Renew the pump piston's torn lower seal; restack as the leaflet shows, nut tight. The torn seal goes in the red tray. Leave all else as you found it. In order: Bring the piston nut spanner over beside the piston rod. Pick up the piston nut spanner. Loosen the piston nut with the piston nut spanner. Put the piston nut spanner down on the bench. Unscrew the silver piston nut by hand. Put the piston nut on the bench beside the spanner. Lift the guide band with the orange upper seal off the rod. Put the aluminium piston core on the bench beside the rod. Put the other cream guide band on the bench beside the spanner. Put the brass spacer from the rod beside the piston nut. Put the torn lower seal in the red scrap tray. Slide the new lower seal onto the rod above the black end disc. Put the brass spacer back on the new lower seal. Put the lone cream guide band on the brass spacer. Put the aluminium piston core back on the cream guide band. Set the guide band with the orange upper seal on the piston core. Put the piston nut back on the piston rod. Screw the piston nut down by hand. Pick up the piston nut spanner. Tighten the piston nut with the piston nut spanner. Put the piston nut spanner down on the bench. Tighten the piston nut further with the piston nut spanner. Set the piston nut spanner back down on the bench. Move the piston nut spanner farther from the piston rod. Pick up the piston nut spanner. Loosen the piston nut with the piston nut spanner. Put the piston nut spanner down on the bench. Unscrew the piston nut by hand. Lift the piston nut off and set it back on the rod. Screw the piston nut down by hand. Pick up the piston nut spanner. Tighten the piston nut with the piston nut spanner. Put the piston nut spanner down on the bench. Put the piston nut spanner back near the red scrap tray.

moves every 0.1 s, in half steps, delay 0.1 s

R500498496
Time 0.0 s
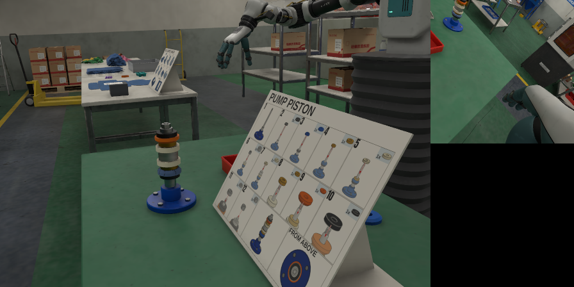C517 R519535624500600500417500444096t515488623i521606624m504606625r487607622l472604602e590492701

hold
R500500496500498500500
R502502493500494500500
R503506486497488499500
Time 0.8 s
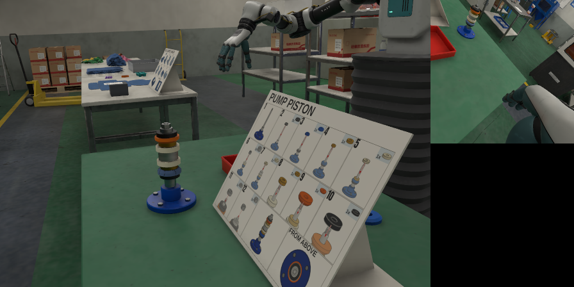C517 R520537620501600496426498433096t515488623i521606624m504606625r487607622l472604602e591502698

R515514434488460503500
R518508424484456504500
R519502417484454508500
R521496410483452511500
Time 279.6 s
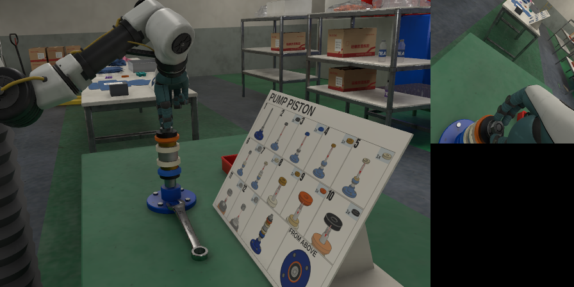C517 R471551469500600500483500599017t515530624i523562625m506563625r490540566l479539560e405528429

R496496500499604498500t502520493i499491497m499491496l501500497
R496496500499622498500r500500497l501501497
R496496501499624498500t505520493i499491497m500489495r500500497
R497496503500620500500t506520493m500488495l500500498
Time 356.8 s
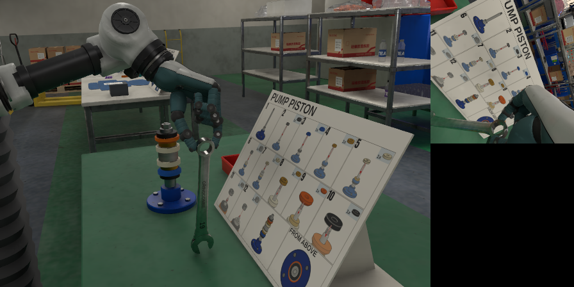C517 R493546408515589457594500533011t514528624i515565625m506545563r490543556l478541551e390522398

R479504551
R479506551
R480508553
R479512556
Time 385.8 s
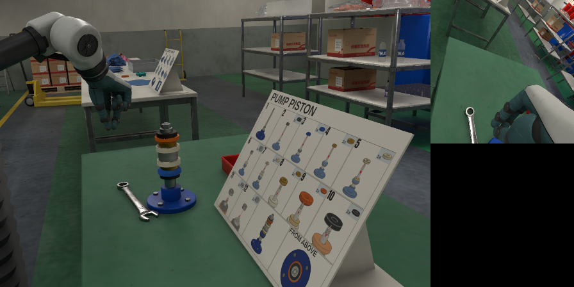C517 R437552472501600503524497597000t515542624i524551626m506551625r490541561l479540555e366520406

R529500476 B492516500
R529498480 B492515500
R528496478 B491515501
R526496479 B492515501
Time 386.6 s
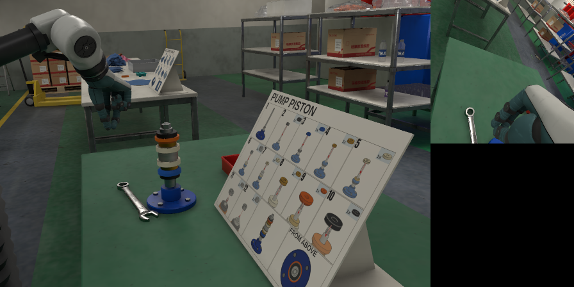C517 R437552472501600503524497597000t515542624i524551626m506551625r490541561l479540555e361518417

R520496486 B493511500
R518498486 B494511500
R516496487 B495510500
R513498490 B496509500
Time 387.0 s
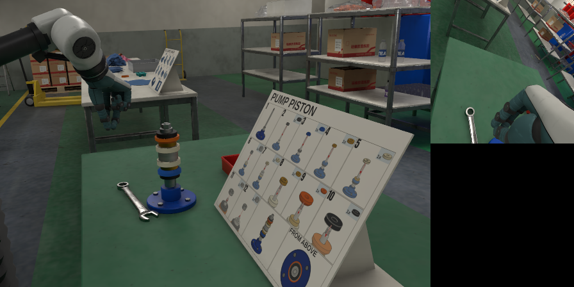C517 R437552472501600503524497597000t515542624i524551626m506551625r490541561l479540555e359517422

R514496492 B496508500
R510498494 B496506500
R509496494 B497505500
R506498493 B498504500
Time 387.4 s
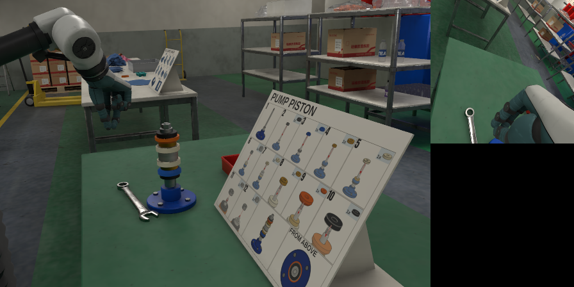C517 R437552472501600503524497597000t515542624i524551626m506551625r490541561l479540555e358517426

R505496496 B498503500
R502498499 B499502500
hold
hold
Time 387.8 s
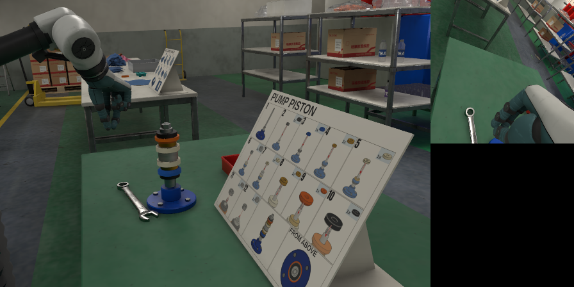C517 R437552472501600503523497597000t515542624i524551626m506551625r490541561l479540555e357517427

hold
hold
hold
hold
hold
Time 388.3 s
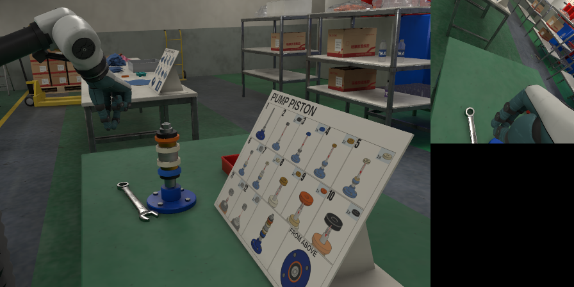C517 R437552472501600503524497597000t515542624i524551626m506551625r490541561l479540555e357517428

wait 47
Ri499498499
Rt500497501i501506502m500498498
Rt499481504i500522504m499489484r500500501
Rt499465503i497540502m499487466r500500502l500500501
Rt501458499i492542497m500495459r500498503l500499502
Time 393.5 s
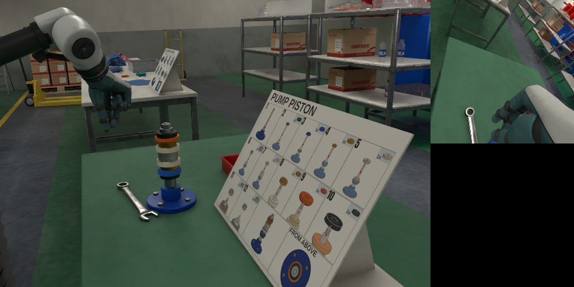C517 R437552472501600503524497597008t515530627i525566629m505542614r490541561l479540555e357517428

Rt501469497i492530495m501504469r500498503l500499504
Rt500478495i494517495r500500502l500499503
Rr500500502
Rm500501498r500501501
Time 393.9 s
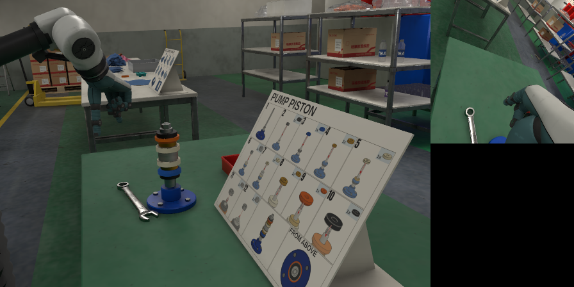C517 R437552472501600503524497597066t515491624i516602625m506543575r490540565l479539559e357517428

hold
Rt500508502i500496501
R498502505500504500500t500518502i500488501
R497508510500508500500t500516501i500490500
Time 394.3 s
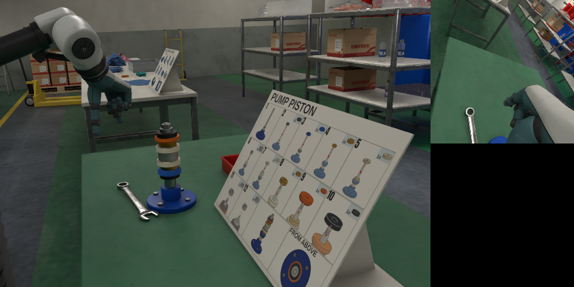C517 R437552472501600503524497597063t515492624i515598626m506544574r490540566l479539559e357517428

R496518517500514500500t500511500i500494499
R496528523500520500500t500510500i500493499
R496536527498526501500t500512500i500490500
R496538529497528499500i500489500
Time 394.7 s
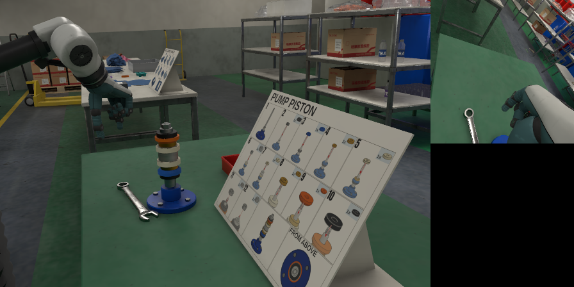C517 R437556475501600503534497594039t515510625i515586626m506544574r490540566l479539559e355520429

R496538529497530499500t500501500i500498500
R496538527500530500500t500507499i500493499m500500498r500500499l500501499
R496540529500530500500t500499500i500498500m501500500r500500501l500501500
R496540529498528501500t501506499i501491499m500500499r500500499l500500499
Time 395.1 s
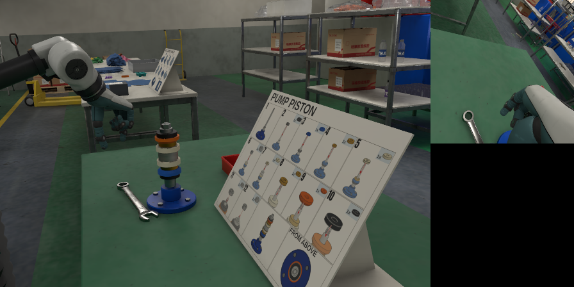C517 R436565480501600502552498585027t515518624i515577625m506544573r490540565l478539559e350528434

R496540529498528501500t500499500i499500500m500500501r500500501l500500501
R496538529498528501500i499501500
R496540529498528501500
R496540529497528499500
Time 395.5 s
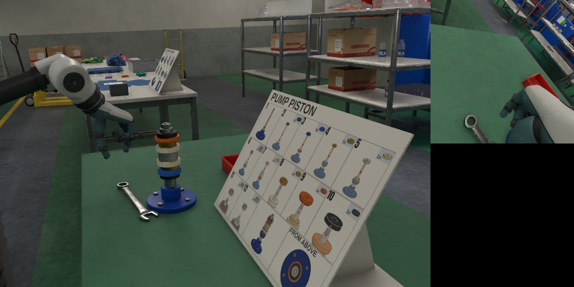C517 R436574486500600501569499572026t515518624i515575625m506543574r490540566l478539560e345538446

R496540529499530498500i500501500
R496538527500528500500
R496538527498528501500
R498536527498526501500
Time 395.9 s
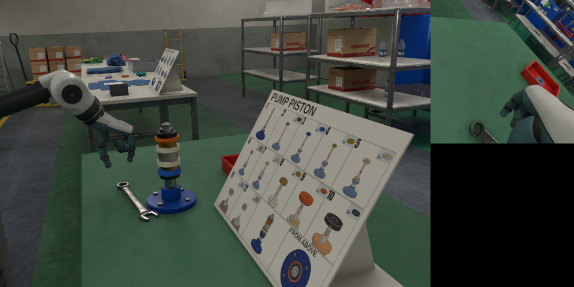C517 R435582492500600500582500558027t515518624i515576625m506543574r490540566l478539560e340543457

R498526522498522501500
R499516513500514500500
R498508507
R497502503499502498500
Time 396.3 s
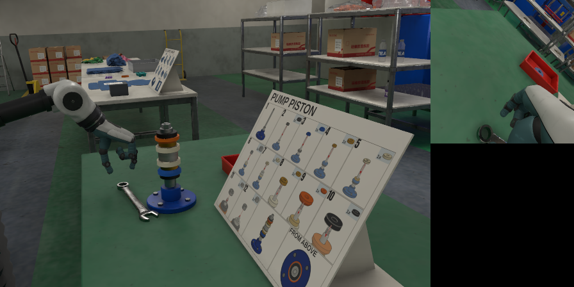C517 R435587495500600500587500548027t515518624i515576625m506543574r490540566l478539560e338545463

hold
hold
hold
R498506501
R500516500
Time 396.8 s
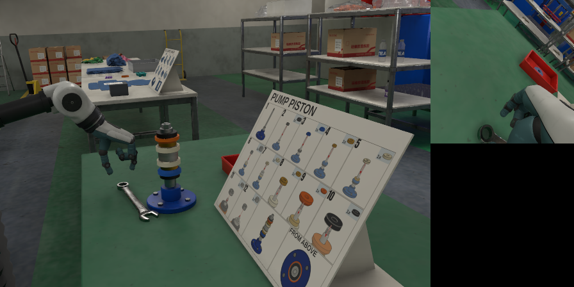C517 R435587495500600500588500548027t515518624i515576625m506543574r490540566l478539560e337546463

R498532501
R498540501
R498540501
R498532501500500500500
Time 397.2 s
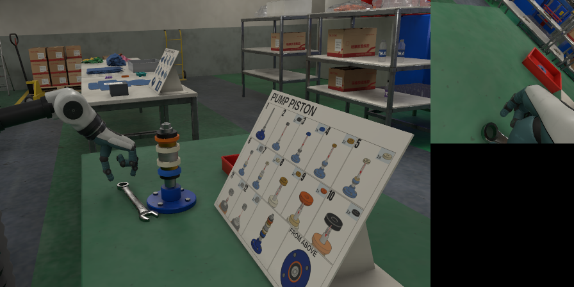C517 R435592495500600500588500548027t515518624i515576625m506543574r490540566l478539560e337546464

R498520501
R498512501
hold
hold
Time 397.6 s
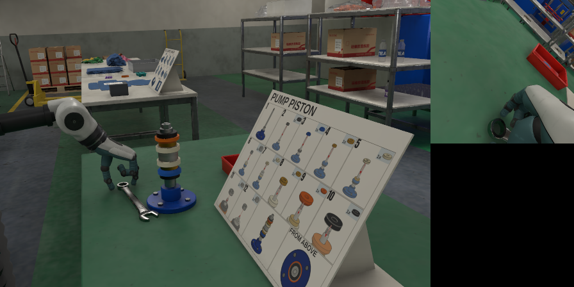C517 R435598494500600500588500548027t515518624i515576625m506543574r490540566l478539560e337546465

hold
Rt500505500i500495500
hold
Rt500505500i500495500
Rt500504500i500495500
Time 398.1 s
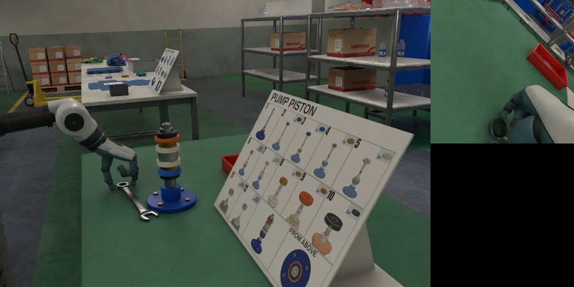C517 R435598494500600500588500548022t515521624i515573625m506543574r490540566l478539560e337546465

Rt500504500i500495500
Rt500504500i500495500
Rt500504500i500495500
Rt500504500i500495500
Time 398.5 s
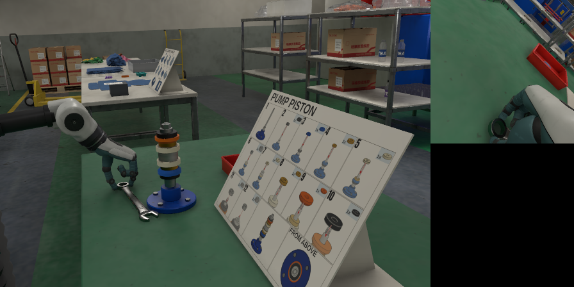C517 R435598494500600500588500548015t515526624i515568625m506543574r490540566l478539560e337546465

Rt500502499i500497499
Rt501509497i502491497m500500498r500500498l501500498
Rt501515495i502485495m500500497r500500497
Rt501517495i502484495m500500497l501500497
Rm500500497r500500497
Rm500500497r499500497l500500498
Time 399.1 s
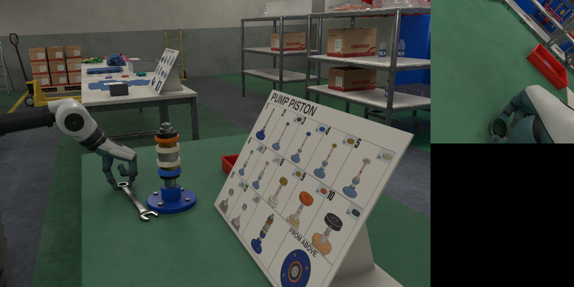C517 R435598494500600500588500548011t515528624i515565625m506544571r491540563l479539557e337546465

Rm500500497l500500498
Rm500500497r500500497l500501498
hold
Rm500500497r500501497l500501498
R494496502
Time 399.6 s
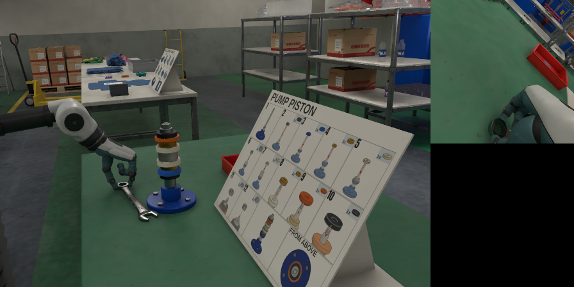C517 R435598494500600500588500548011t515528624i515565625m506544567r490540560l479540554e337546465

R489496504m500501497r500501498l500501498
R480496508
R473494513
R470496522r499501499l500500499
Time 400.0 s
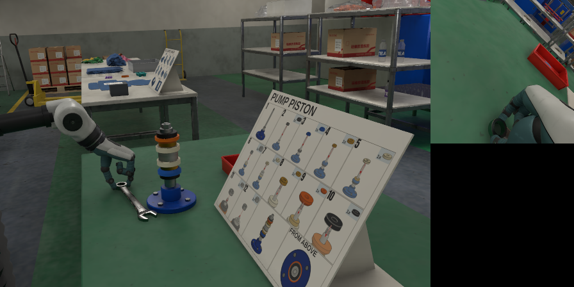C517 R433598495500600500588500548012t515528624i515565625m507545563r490541557l478541552e335547465

R472494532
R475498540
R479496540
R483496534
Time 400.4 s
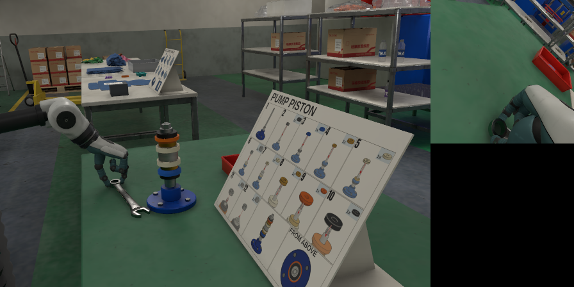C517 R428598500500600500588500548012t514528624i515565625m507545563r490542556l478541551e330548469

R488496524t502512497i502488497
Rt501504499i501496499
Rt500499500i500501500
Rt500497500i500503500
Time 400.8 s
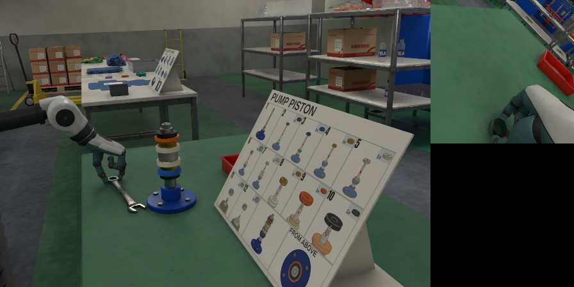C517 R426598505500600500588500548013t515527624i515566625m507545563r490542556l478541551e328549473

R499496503t500495500i500505500
R499496503t500493500i500507500m500499505r500500503l500500503
Rt500495500i500505500m500498507r500499504l500499503
Rm500499507r500498507l501498506
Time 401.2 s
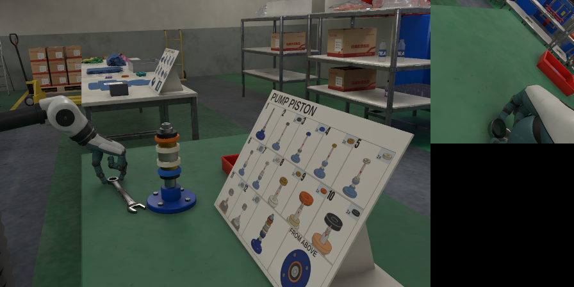C517 R426598505500600500588500548022t515521624i515573625m507544566r490542558l478541553e328549474

R498496501m500500506l501499503
R498486501r500499505l500500503
R500472500r500500502l500500502
R505456490m500500501r500500502
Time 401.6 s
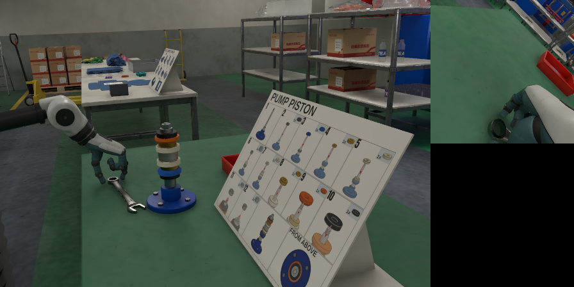C517 R426597505500600500588500548024t515520624i515574625m507543573r490540564l478540557e328549473

R512448476501500497500
R525456449504500494500l501500501
R538472427505500491500
R545482412505500491500
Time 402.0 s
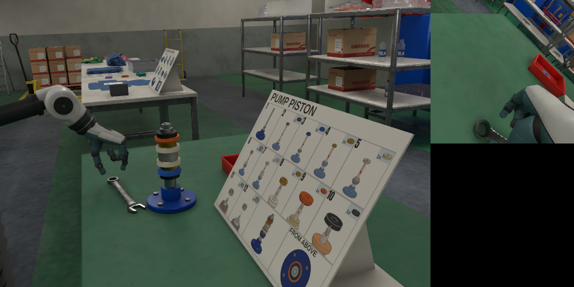C517 R428589500502600501588498548024t515520624i515574625m507543574r490540566l478540559e330548467

R545486412505500491500
R537488430503500492500l500499500
R526490451502500493500
R511492479
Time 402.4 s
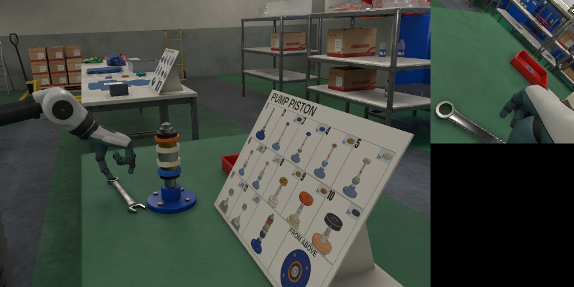C517 R437586484507600504587491548024t515520624i515574625m507543574r490540566l479539559e336543450

hold
hold
hold
hold
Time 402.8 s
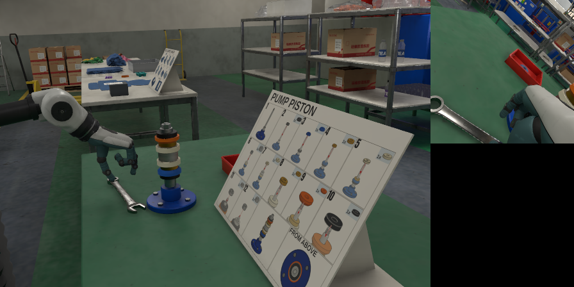C517 R439586481509599505587490548024t515520624i515574625m507543574r490540566l478539559e337541447

R500498500t500499501i500502501
Rt500492502i499510502
Rt500481502i499520501
R499496503t500474499i500525498
Rt500478497i501520497
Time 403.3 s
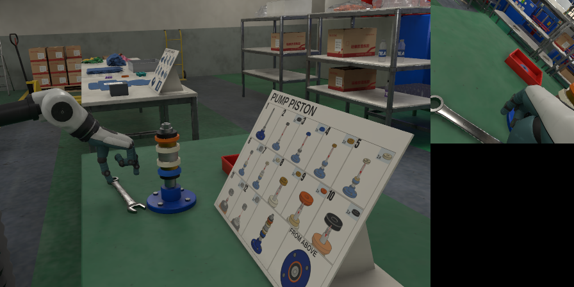C517 R439586481509599505587490548046t515505626i514590627m507543574r490540566l478539559e337541447

hold
hold
hold
hold
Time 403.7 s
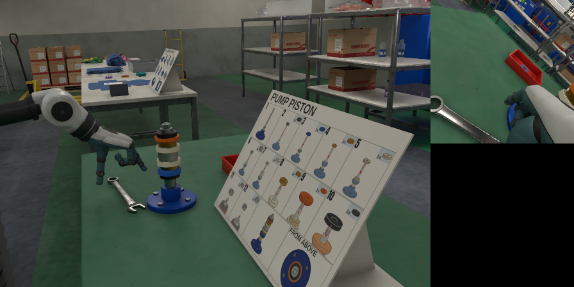C517 R439586481509599505587490548070t515488623i515604624m507543574r490540566l478539559e337541447

Rt501502501i500499501
Rt501515501i500488501
Rt500511501
Rt500510499i500488494
Rt500507495i500489487
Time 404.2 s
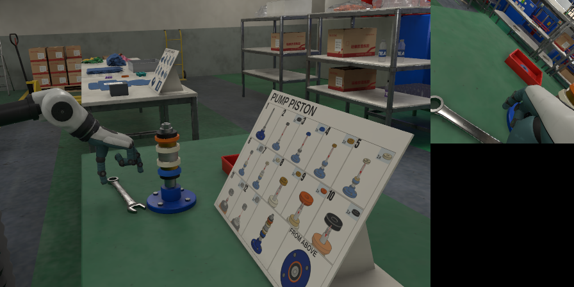C517 R439586481509599505587490548052t515500625i515591625m507543574r490540566l478539559e337541447

Rt500511488i501488483
Rt500512484i501490489
Rt501510487i501490495
Rt501511493i500497499
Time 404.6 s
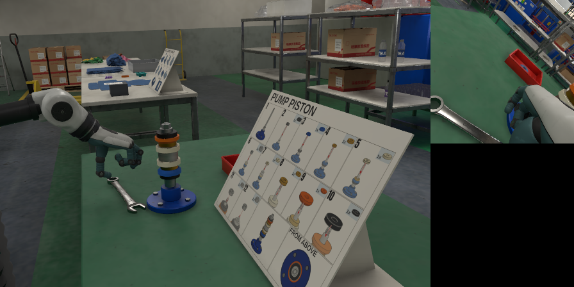C517 R439586481509599505587490548030t516515611i516576608m507543574r490540566l478539559e337541447

Rt500505499
Rt500501499i501495499r500500499
Rt500501500i500496500r500501500
Rt500502499
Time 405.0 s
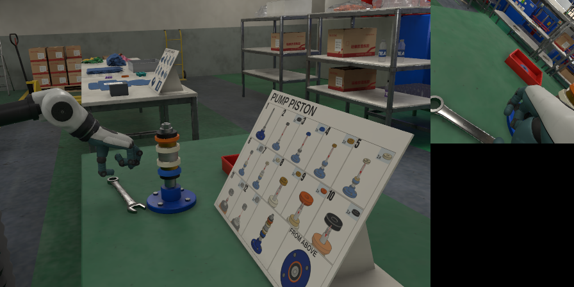C517 R439586481509599505587490548021t516521607i517570607m507543574r490540566l478539559e337541447

hold
Ri500498499
Rt501504499i501494498m500500498r500500497l501501498
Rt501500500i500499500m500500501r500499500l501500500
Rt500500501i499503501l500500501
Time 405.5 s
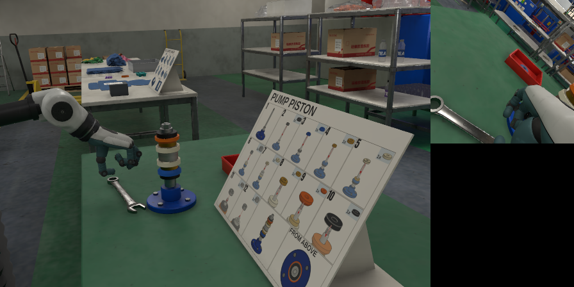C517 R439586481509599505587490548016t516524606i517567607m507543573r490541565l479539559e337541447

Rt500499501i499504501r500500501
hold
hold
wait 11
R499514503
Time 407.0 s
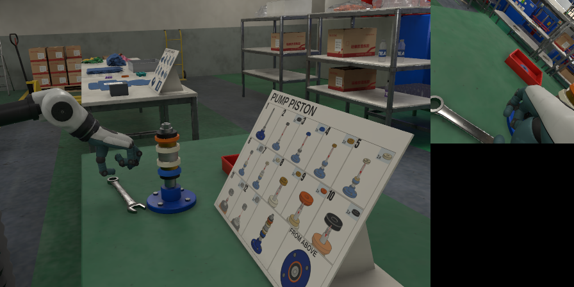C517 R439586481509599505587490548017t517524607i517570608m507543575r490540566l478539560e337541447

R499534503
R499560503
R498570501
R498566501
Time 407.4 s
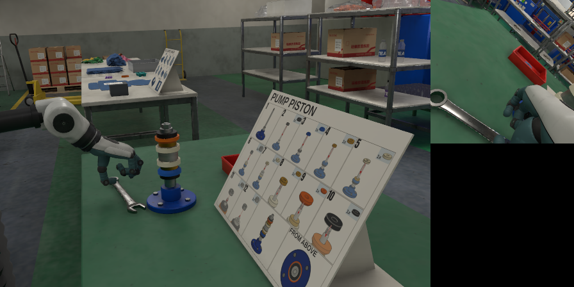C517 R439596481509599505587490548017t517524607i517570608m507543575r490540566l478539560e336543451

R498548501502500499500t501505500i501495500
R498526501
R498510501i500495500
R498504501t500502500i500495500
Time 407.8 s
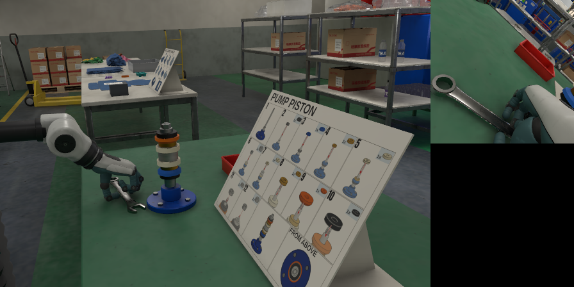C517 R439602481509599506587489548011t518528606i518565608m507543575r490540566l478539560e337544453

Ri501495500
Rt500502501i500499500
Rt500503501i500502500
Rt500502500i500497499m500500499
Rt500504499i501492497m500500497r500500497l501500498
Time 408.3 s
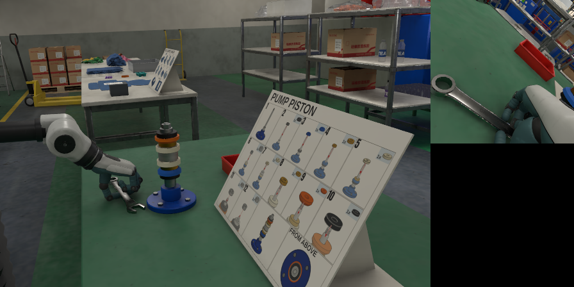C517 R439603481509599506587489548008t517530606i518563608m507543575r490540566l478539560e337544453

Rt501506497i502489495
Ri502491496m500500497r500500497l501501497
Rt501508498i502490496m500500497r500500497
Rm500500497l501500498
R496498501m500500497r500500497l500500498
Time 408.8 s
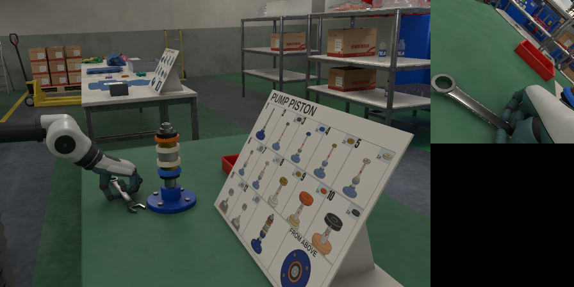C517 R439603481510599506587489548005t518532605i519561607m507543570r490540562l479540556e337544453

R496490501
R498478501t500507497m500500497r500501497l500500498
R501462504
R504444511t500505497i501492495m500500497r500501498l500501498
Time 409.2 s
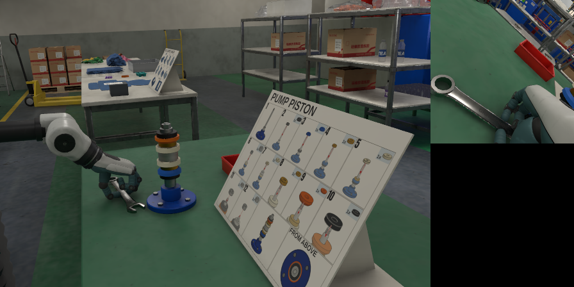C517 R439601481509599506587489548005t518532606i518561609m507543566r490541559l479540554e336543452

R510438531497504499500
R523440558497510499500t501506496i502491495m500501499r500501499
R540450581495516498500
R557458596495520498500t500507496i501490494m500501499r500501499l500501499
